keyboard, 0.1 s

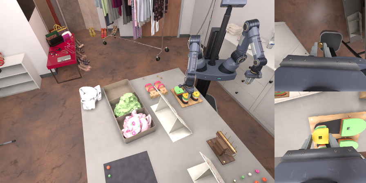R 395 1130 1029, 0 100 0, -31 0 95, 55. L 936 1036 1064, 0 100 0, -98 0 22, 18. Base. Camera 1241, -5 71 70, 100 7 0

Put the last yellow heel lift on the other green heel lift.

R> f4 x10 L> x18
